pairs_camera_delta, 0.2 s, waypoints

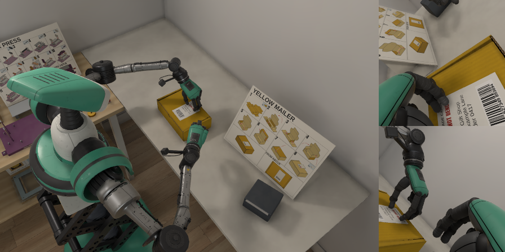R 33 24 1387, 17 -5 98, 19 -98 -8, 19, tips 15 29 125, 23 64 126, 7 63 125, -10 40 66, -21 39 59. L 11 -101 1560, 8 57 82, -70 -55 46, 37, tips 19 -21 124, 24 -74 125, 6 -72 125, -10 -41 61, -22 -40 55. Base. Camera 2061, -1 -61 -79

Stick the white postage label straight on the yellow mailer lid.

R: position x=+9 y=+5 z=-2 rotation rx=-0.8 ry=-1.1 rz=-1.0 grip=+1 thumb thumb_x=+0 thumb_y=+0 thumb_z=+0 middle middle_x=+0 middle_y=+0 middle_z=+0 ring ring_x=+0 ring_y=+0 ring_z=-1 little little_x=+0 little_y=+0 little_z=+0 | L: position x=+1 y=+6 z=+14 rotation rx=+0.1 ry=-0.1 rz=+0.2 grip=-3 thumb thumb_x=-4 thumb_y=-2 thumb_z=+0 index index_x=-1 index_y=+3 index_z=+0 middle middle_x=+0 middle_y=-1 middle_z=+0 ring ring_x=+0 ring_y=-1 ring_z=-1 little little_x=+0 little_y=+0 little_z=-1 | base forward=+0 left=+0 turn_left=+0.0
